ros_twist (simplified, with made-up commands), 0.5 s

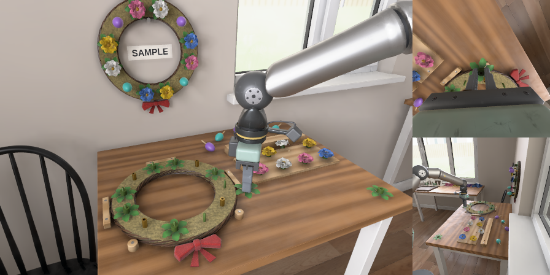R 624 173 91, -1 0 -100, -23 97 0, 15. Base. Camera 483 645 454, 42 -79 -45, -88 -47 0

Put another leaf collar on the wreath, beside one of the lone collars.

twist: {linear: {x: 0.122, y: 0.156, z: -0.017}, angular: {x: -0.01, y: -0.01, z: 0.17}}
gripper: {position: 0.000}
cmd_vel: {linear: {x: 0.000, y: 0.000}, angular: {z: 0.000}}
